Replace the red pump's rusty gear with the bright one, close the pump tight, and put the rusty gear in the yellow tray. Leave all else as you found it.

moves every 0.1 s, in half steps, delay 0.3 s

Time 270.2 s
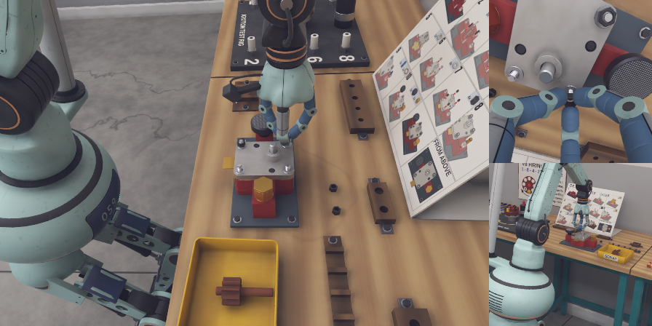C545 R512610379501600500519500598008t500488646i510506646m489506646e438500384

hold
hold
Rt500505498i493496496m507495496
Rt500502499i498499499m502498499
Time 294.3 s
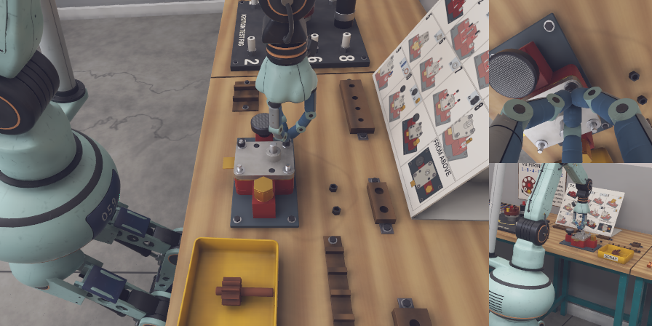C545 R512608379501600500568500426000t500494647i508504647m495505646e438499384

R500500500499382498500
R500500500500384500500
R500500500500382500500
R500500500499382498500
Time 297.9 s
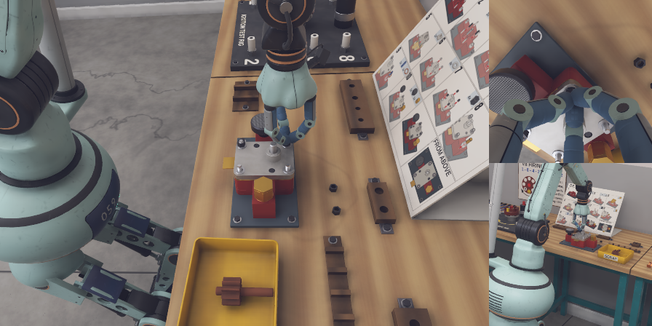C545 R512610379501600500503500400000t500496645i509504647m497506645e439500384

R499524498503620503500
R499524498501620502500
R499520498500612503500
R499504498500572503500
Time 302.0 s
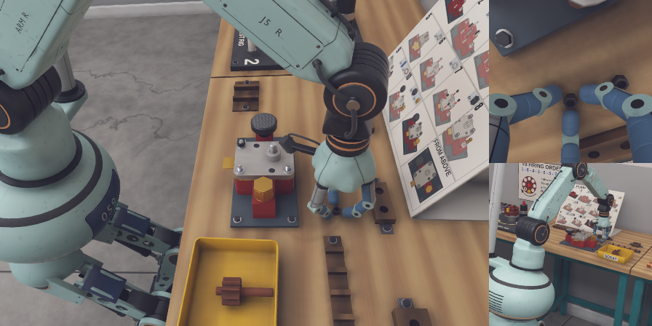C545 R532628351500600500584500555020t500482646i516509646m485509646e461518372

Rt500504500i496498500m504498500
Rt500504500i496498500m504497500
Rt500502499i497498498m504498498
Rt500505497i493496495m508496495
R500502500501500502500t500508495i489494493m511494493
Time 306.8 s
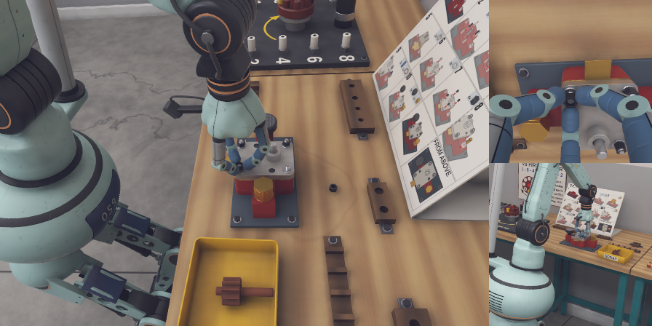C545 R491611364500600500557499582014t500485646i513508646m487507646e425494383

R500476500i501501500
hold
Rt500499500
Rt500499501
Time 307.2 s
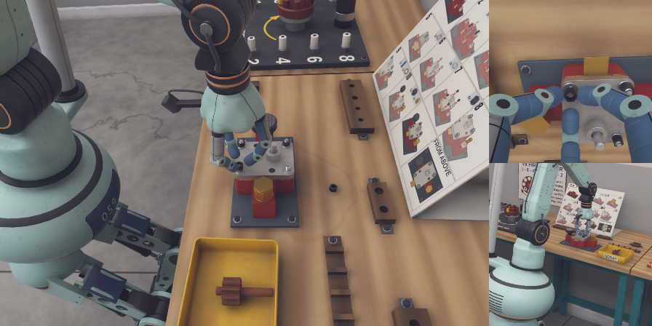C545 R491607364501600500557499582017t500484646i514509646m486508646e423494383

Rt500501501i499499501m501499501
Rt500504500i497498500m504498500
R498498501t500505500
Rt500505500i496497500m505497500
R500498500498500501500t500505500i496498500m504498500
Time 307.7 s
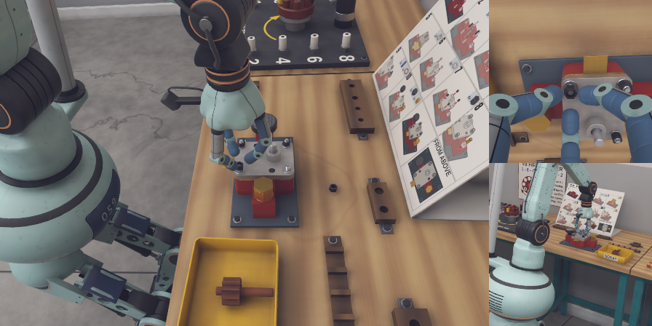C545 R491607364500600500557499582016t500484647i514508647m486508647e423494383

Rt500505500i496498500m504497500
Rt500505500i496497500m505497500
R500506500t500505500i496497500m505497500
R500512500i496497500
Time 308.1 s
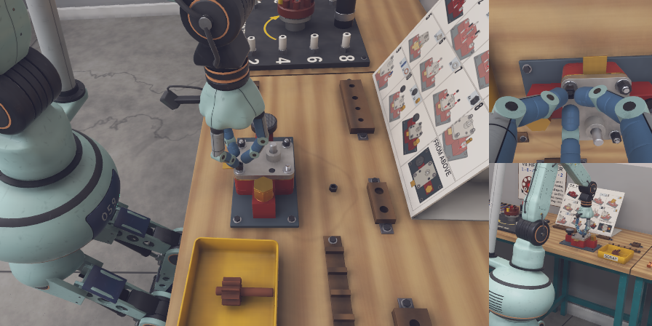C545 R491607364500600500557500582005t500490647i510506647m491505647e423494383

R500520500500532500500t500504498i496498498m504497497
R500526500500578500500t500506497i494496497m507496496
R500524500501604502500t500508496i491495495m510494495
R500524500501608502500t500512494i486492491m515491491
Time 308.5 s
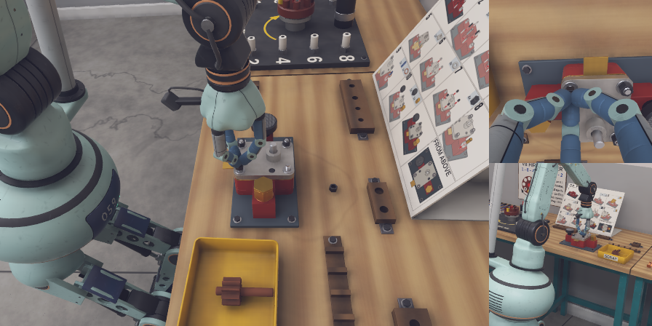C545 R491609364500600500559500581000t500493648i507504648m493504648e424494383

R498524501501610502500t500513493i484491490m517490490
R498524501501612502500
R498524501501612502500
R498524501501610502500
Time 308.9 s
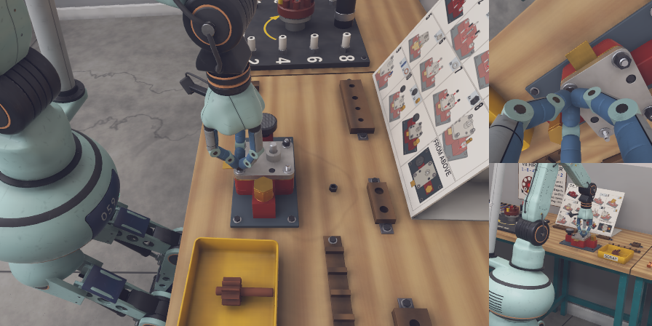C545 R491609364501600499600500508000t500494647i507504647m494504647e424494383

R498524501501612502500
R500524500503610500500
R500524500503612500500
R501524502501612502500
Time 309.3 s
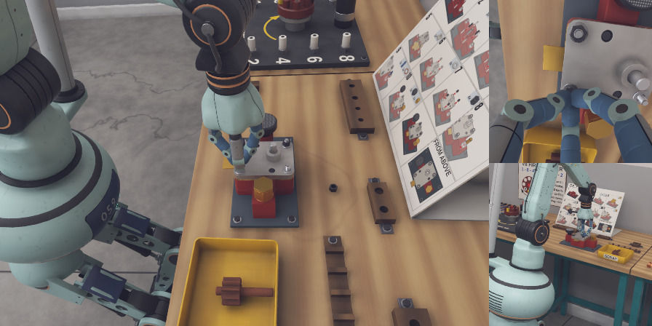C545 R491609364500600499579499439000t500494647i507504647m494504647e424494383

R501524502501610502500
R501524502501610502500
R501524502501612502500
R501524502500610500500
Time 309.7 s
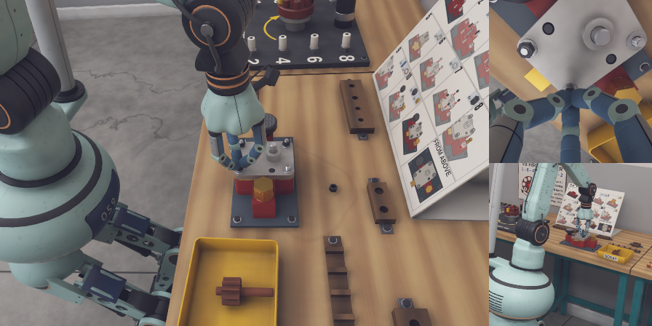C545 R491609364500600499508499400000t500494647i507504647m494504647e424494383

R501524502500610500500
R501524502502610499500
R502524499502610499500
R502524499501608502500
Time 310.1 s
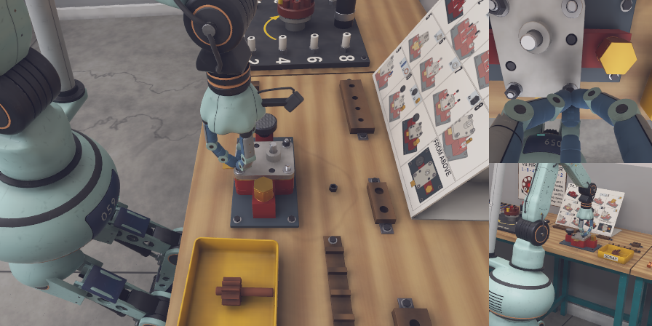C545 R491609364500600499432499427000t500494647i507504647m494504647e424494383

R503510500501580502500
R502492499500534500500
R500486500
R500488500
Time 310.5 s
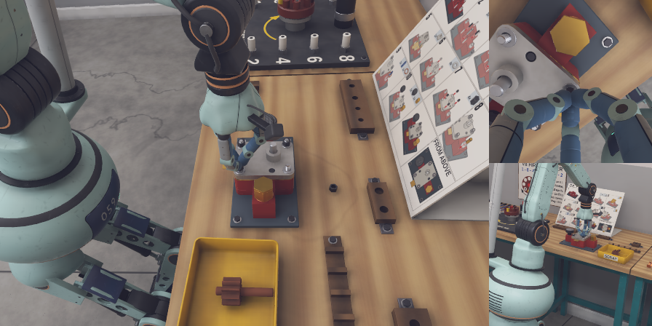C545 R491609364500600500400500497000t500494647i507504647m494504647e424494383

hold
hold
R500500500500450500500
R500500500500400500500
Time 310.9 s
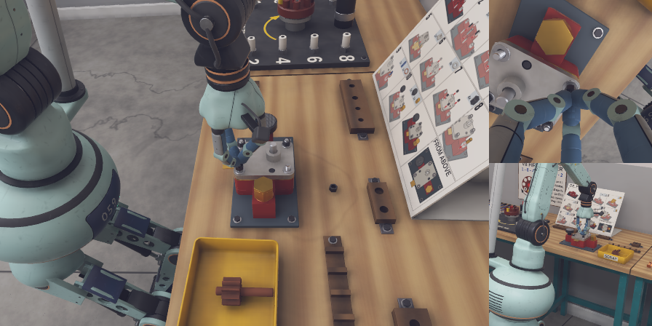C545 R491607364500600500400500505000t500494647i506504647m495504647e423494383

R500500500500382500500
R500500500500382500500t500510495i488493493m512492492
R500500500500382500500t500504498i495497497m505496496
R500500500500382500500m505497497
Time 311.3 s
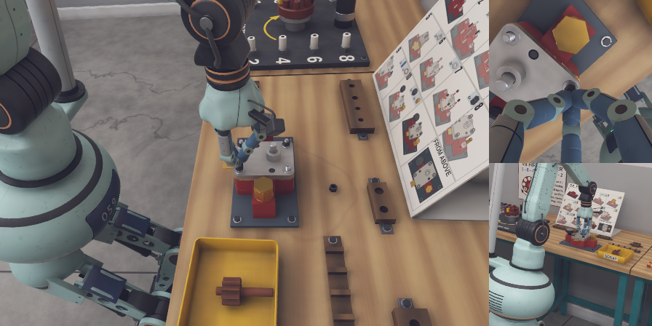C545 R491607364500600500409500458000t500494647i506504647m495504647e423494383

R500500500499382498500t500504498i495498498
R500500500499382498500
R500500500500380500500i495497497
R500502500500382500500i495497497
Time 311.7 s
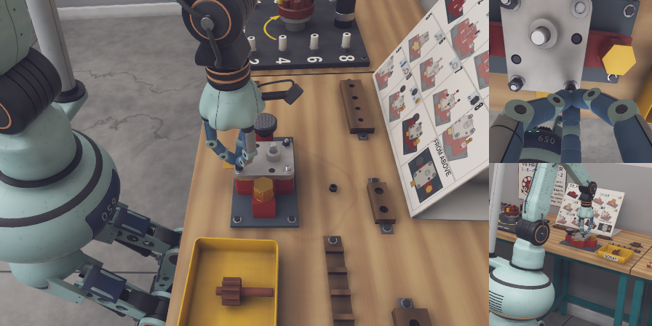C545 R491607364500600500476500403000t500494647i507504647m494504648e423494383

R500502500500380500500
R500500500500382500500
R500500500500384500500t500504498
R500500500500382500500
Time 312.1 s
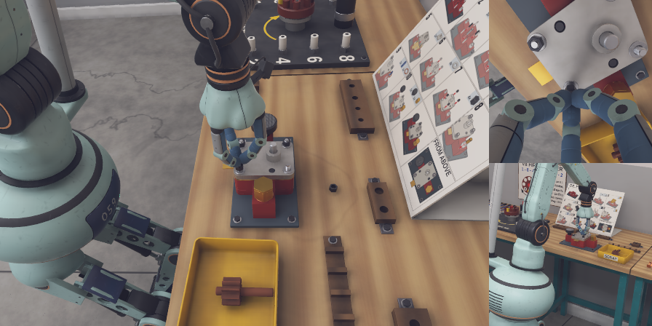C545 R491607364500600500570500429000t500494647i507504647m494505648e423494383

R500500500499382498500
R500500500499382498500
R500500500498380501500t500503498
R500500500498382501500m505497497
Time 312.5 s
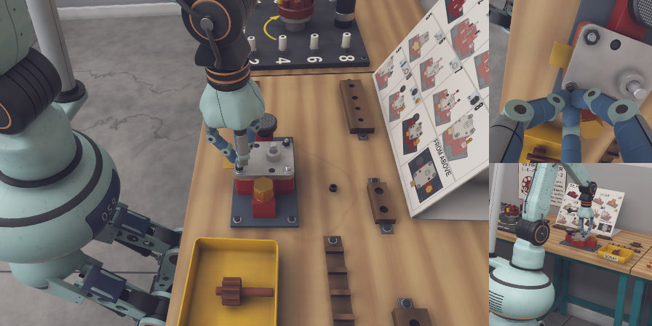C545 R491607364500600500600500498000t500494647i507504647m494505648e423494383

R500500500500382500500
R500500500500380500500
R500500500500382500500t500504498
R500500500500384500500
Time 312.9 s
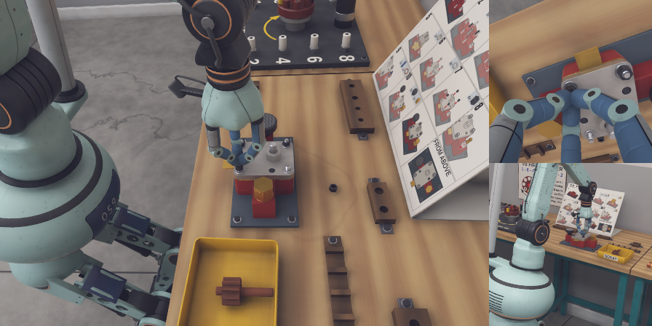C545 R491607364500600500563500577000t500493647i507504647m494504648e423494383

R500500500499384498500
R500502500499382498500
R500506500500384500500
R500514500500400500500
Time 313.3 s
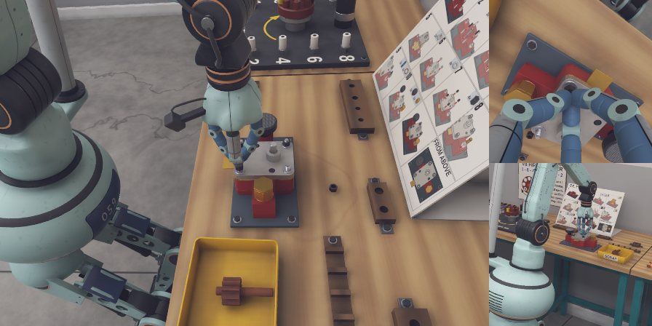C545 R491607364500600500468500595000t500493647i507504647m494504647e423494383

R500522500500480500500
R500526500500570500500m505498497
R502526499500610500500t500506497i493497497m507496497
R502526499501618502500t500508496i491496496m509495496
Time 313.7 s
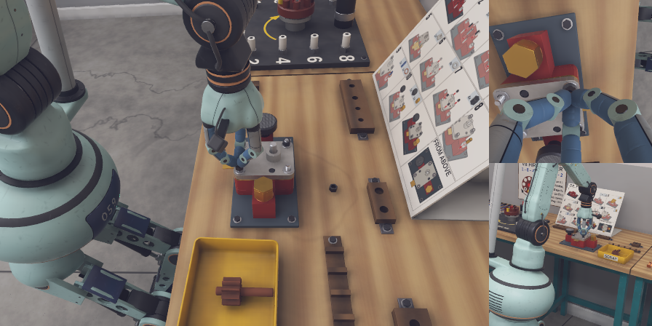C545 R491609364500600500418500558000t500493647i507504647m494504647e424494383

R499524498501620502500t500509495i490495495m510494495
R499524498501624502500t500510495i488495494m511493494
R499524498500622503500t500511494i487494493m512492493
R499524498500620503500t500512494i486493493m513491493
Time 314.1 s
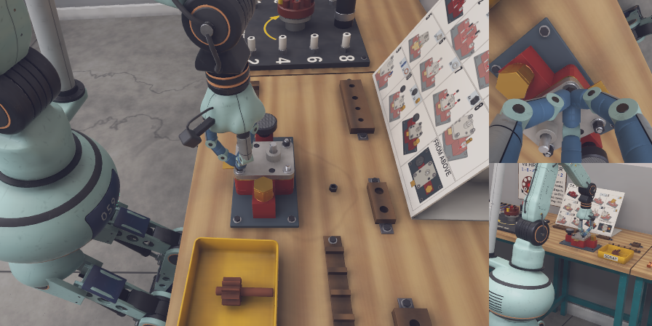C545 R491609364501600500483500599000t500493647i507503646m495504646e424494383

R499524498501622502500t500513494i485493492m514491492
R497524500501624502500i485492492m515490492
R498524501501622502500t500514493
R498524501501622502500
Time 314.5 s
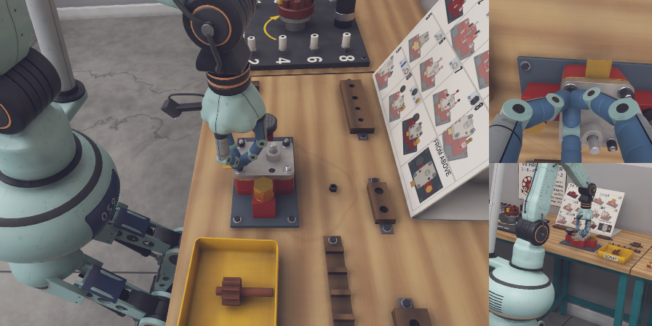C545 R492609364501600499567500575000t500493647i507503645m495504646e424494383

R498526501503624503500
R498526501503620503500
R498526501501622502500
R500526503501622502500
